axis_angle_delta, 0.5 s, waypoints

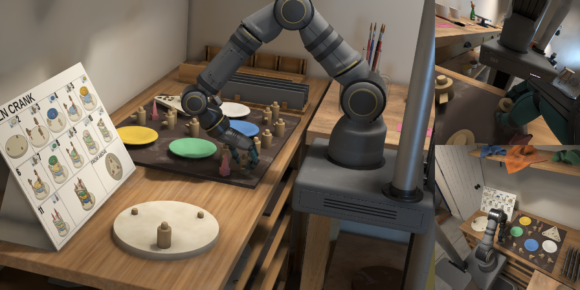R 325 27 901, -9 -40 -91, -97 22 0, 21, tips 13 22 104, 18 55 105, 3 56 105. Base. Camera -5 1542 1589, 24 -89 -39, -96 -28 6

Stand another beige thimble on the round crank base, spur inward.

position: 0.1 0.1 2.6; rotation: 0.65 -0.15 -0.74 0.7; gripper: 0.6; thumb: 0.1 1.7 -0.5; index: -0.1 -1.2 -0.4; middle: 0.0 -0.6 -0.2
base: 0.0 0.0 0.0
